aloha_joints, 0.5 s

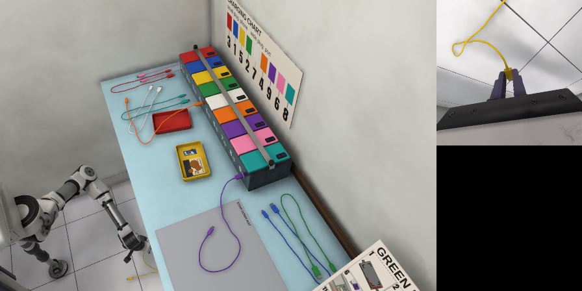R joints -52 68 135 116 -34 -72 -127, 564 -44 141, 20 13 -97, -62 78 -2, 15. Torso joints 210. Base. Camera 518 -815 1799, 34 53 -78, 84 -55 -1
[-0.899, 1.180, 2.353, 2.023, -0.586, -1.261, -2.214, 0.14, 0.210, 0.000, 0.000, 0.000]

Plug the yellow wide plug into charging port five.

[-0.773, 1.360, 2.373, 2.347, -0.626, -1.250, -1.943, 0.00, 0.211, 0.000, 0.000, 0.000]
